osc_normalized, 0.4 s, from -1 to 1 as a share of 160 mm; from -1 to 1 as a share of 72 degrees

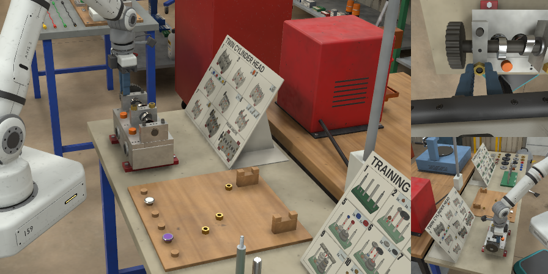R 60 530 151, 0 0 -100, 79 -61 0, 16. Base. Camera 1043 -884 871, -40 80 -46, 89 46 2

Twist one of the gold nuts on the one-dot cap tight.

[0.000, -0.005, -0.001, -0.001, 0.005, -0.700, 1.00, 0.000, 0.000, 0.000]
